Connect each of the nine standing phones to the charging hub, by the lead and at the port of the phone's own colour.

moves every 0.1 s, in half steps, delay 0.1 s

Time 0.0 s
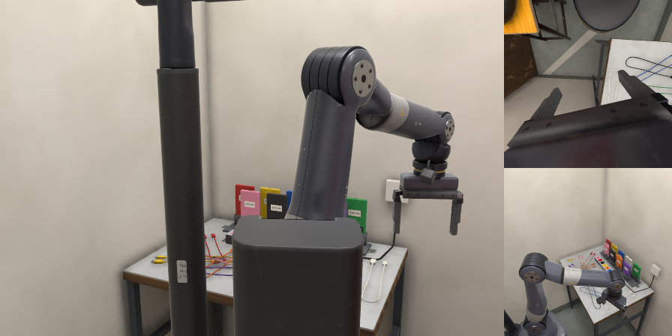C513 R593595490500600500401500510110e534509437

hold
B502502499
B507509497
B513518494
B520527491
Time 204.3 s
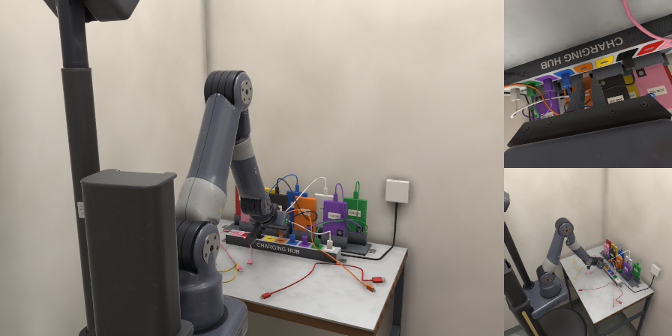C513 R520632595534562571410500543015e485519524

hold
hold
hold
R501498497
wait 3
R499506498
R501512497501500502500
R501512497
R502510499
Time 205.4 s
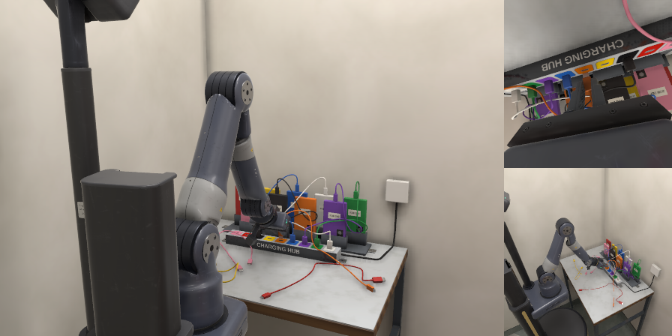C513 R520634595533562571410499543015e487520525

R499512498
R499512498
R499516498
R501522497
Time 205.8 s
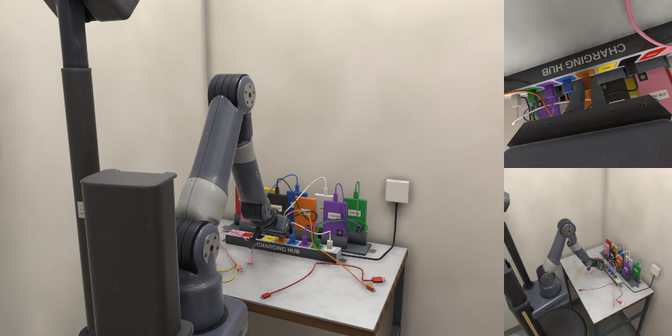C513 R520636595534561572410499543015e488522528

R501528497
R501532497
hold
hold
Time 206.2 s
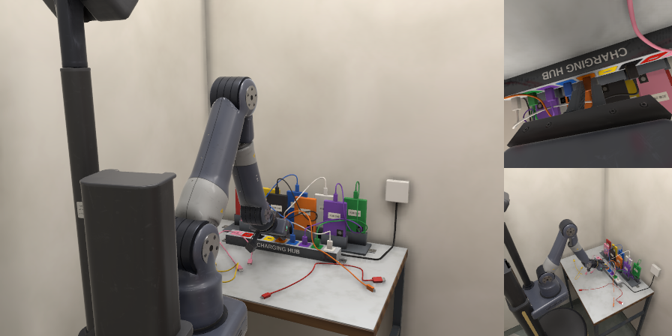C513 R520637595534559573410499543015e489523530

R501516497
R501508497
R501500497
R501496497
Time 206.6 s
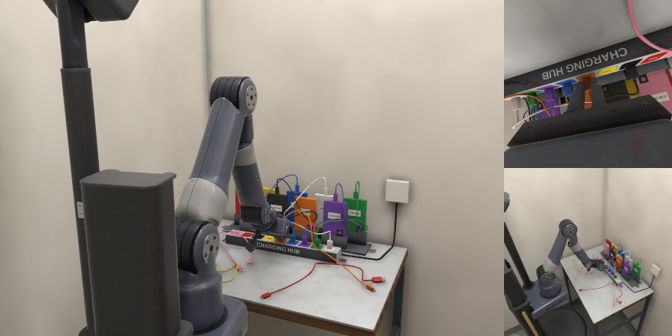C513 R520637595534560572410499543015e488522528

R501494497
hold
hold
R499498498
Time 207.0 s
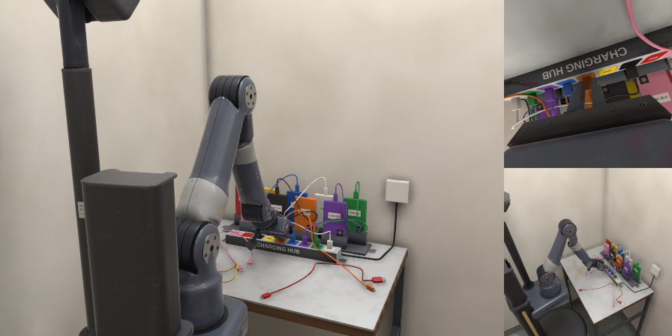C513 R520637595533562571410499543015e488522528

hold
hold
hold
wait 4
R499498498500500500510
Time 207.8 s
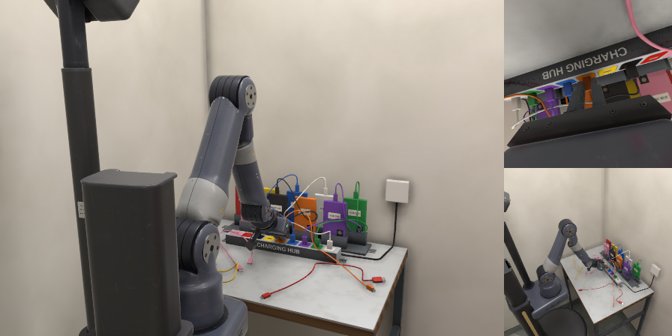C513 R520637595533562571410499543015e488522528

R499498498500500500508
hold
hold
R500498496500500500503
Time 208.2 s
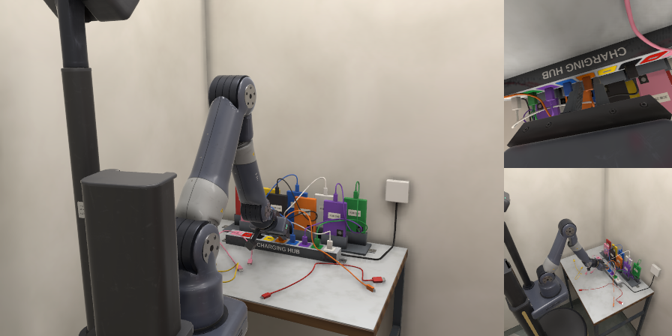C513 R520637595534562571410499543023e488522528

R494486485
R489472470500500500490
R486462456
R492460446496500497500
